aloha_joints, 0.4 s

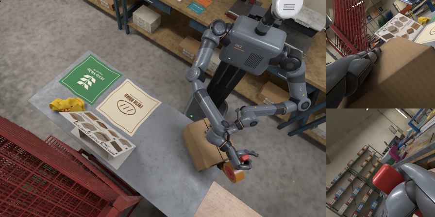R joints 64 12 -41 61 118 -25 25, 683 223 417, -26 96 2, 96 26 2, 10, tips 19 7 123, 24 34 76, 6 33 75, -12 28 72. L joints 12 49 -46 121 18 -31 27, 518 53 163, 29 -27 -92, -67 62 -40, 28, tips 58 -103 74, 33 -143 96, 6 -153 101, -22 -144 97. Torso joints 756. Base. Camera 1022 -149 1299, -40 -13 -91, -45 89 7
[0.215, 0.853, -0.811, 2.106, 0.318, -0.542, 0.464, 0.29, 0.058, -0.103, 0.074, 0.033, -0.143, 0.096, 0.006, -0.153, 0.101, -0.022, -0.144, 0.097, 1.121, 0.214, -0.707, 1.060, 2.061, -0.429, 0.437, 0.11, 0.019, 0.007, 0.123, 0.024, 0.034, 0.076, 0.006, 0.033, 0.075, -0.012, 0.028, 0.072, 0.756, 0.000, 0.000, 0.000]

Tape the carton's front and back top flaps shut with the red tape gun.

[0.221, 0.854, -0.817, 2.103, 0.323, -0.553, 0.463, 0.29, 0.058, -0.103, 0.073, 0.033, -0.142, 0.097, 0.006, -0.153, 0.101, -0.022, -0.143, 0.099, 1.120, 0.236, -0.733, 1.091, 2.052, -0.412, 0.468, 0.12, 0.019, 0.006, 0.123, 0.024, 0.034, 0.072, 0.006, 0.034, 0.072, -0.012, 0.029, 0.069, 0.756, 0.000, 0.000, 0.000]
